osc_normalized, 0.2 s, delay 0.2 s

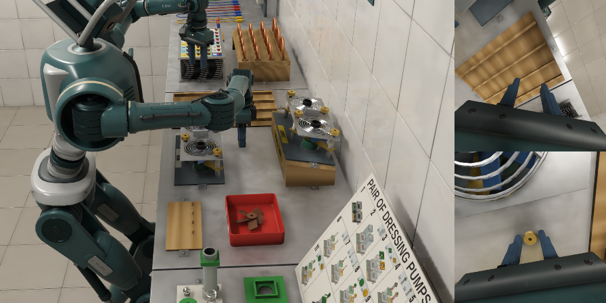R 461 81 18, 1 -1 -100, 5 100 -1, 34. L 347 352 176, 0 1 -100, -66 75 1, 42. Base. Camera 223 -1543 942, 10 86 -51, 99 -12 0

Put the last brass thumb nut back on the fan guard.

[0.000, 0.000, 0.000, 0.000, 0.000, 0.000, 0.99, 0.000, 0.000, 0.000, 0.000, 0.000, 0.000, 0.24, 0.000, 0.000, 0.000]
